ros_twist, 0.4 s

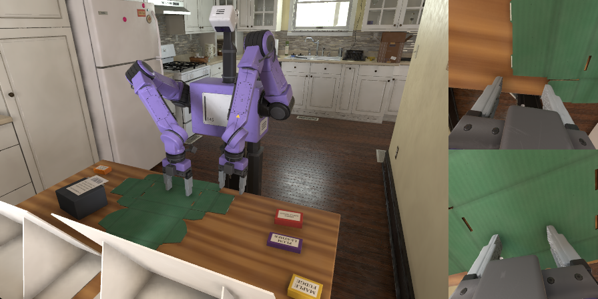R 478 -19 18, 1 -1 -100, -3 -100 1, 80. L 397 163 26, 0 -6 -100, -3 -100 6, 70. Base. Camera 1225 524 582, -83 -39 -41, -42 91 -1

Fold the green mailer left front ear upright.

right_twist: {linear: {x: 0.000, y: 0.000, z: -0.025}, angular: {x: 0.00, y: 0.00, z: 0.00}}
right_gripper: {position: 0.080}
left_twist: {linear: {x: 0.000, y: 0.000, z: 0.000}, angular: {x: 0.00, y: 0.00, z: 0.00}}
left_gripper: {position: 0.070}
cmd_vel: {linear: {x: 0.000, y: 0.000}, angular: {z: 0.000}}
